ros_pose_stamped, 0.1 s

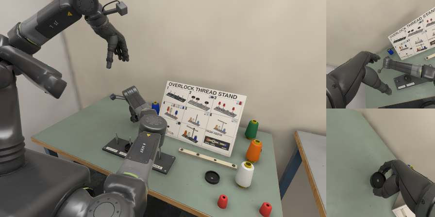R 737 63 798, 0 1 -100, 97 25 0, 53, tips 15 13 124, 24 81 125, 6 81 125, -10 40 59, -21 40 53. L 517 -5 1180, 0 0 -100, -100 0 0, 96, tips 15 12 123, 21 -106 124, 4 -106 125, -13 -107 122, -28 -104 102. Base. Camera -48 -371 1333, 84 28 -47, 32 -95 1
right_pose: {position: {x: 0.7373, y: 0.0629, z: 0.7981}, orientation: {x: -0.611, y: -0.792, z: -0.003, w: 0.000}}
right_gripper: {position: 0.0532}
right_thumb: {thumb_x: 0.0151, thumb_y: 0.0129, thumb_z: 0.1244}
right_index: {index_x: 0.0240, index_y: 0.0807, index_z: 0.1252}
right_middle: {middle_x: 0.0064, middle_y: 0.0814, middle_z: 0.1249}
right_ring: {ring_x: -0.0097, ring_y: 0.0399, ring_z: 0.0594}
right_little: {little_x: -0.0213, little_y: 0.0400, little_z: 0.0534}
left_pose: {position: {x: 0.5173, y: -0.0045, z: 1.1800}, orientation: {x: 0.707, y: -0.707, z: -0.001, w: 0.001}}
left_gripper: {position: 0.0960}
left_thumb: {thumb_x: 0.0151, thumb_y: 0.0120, thumb_z: 0.1231}
left_index: {index_x: 0.0211, index_y: -0.1057, index_z: 0.1242}
left_middle: {middle_x: 0.0040, middle_y: -0.1062, middle_z: 0.1253}
left_ring: {ring_x: -0.0125, ring_y: -0.1069, ring_z: 0.1215}
left_little: {little_x: -0.0281, little_y: -0.1044, little_z: 0.1022}
base: {forward: 0.0000, left: 0.0000, turn_left: 0.000}

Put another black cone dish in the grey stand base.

right_pose: {position: {x: 0.7014, y: 0.0632, z: 0.8289}, orientation: {x: -0.611, y: -0.792, z: -0.003, w: 0.001}}
right_gripper: {position: 0.0384}
right_thumb: {thumb_x: 0.0160, thumb_y: 0.0282, thumb_z: 0.1223}
right_index: {index_x: 0.0236, index_y: 0.0727, index_z: 0.1247}
right_middle: {middle_x: 0.0063, middle_y: 0.0742, middle_z: 0.1234}
right_ring: {ring_x: -0.0098, ring_y: 0.0410, ring_z: 0.0573}
right_little: {little_x: -0.0211, little_y: 0.0405, little_z: 0.0527}
left_pose: {position: {x: 0.5173, y: -0.0046, z: 1.1800}, orientation: {x: 0.707, y: -0.707, z: -0.001, w: 0.000}}
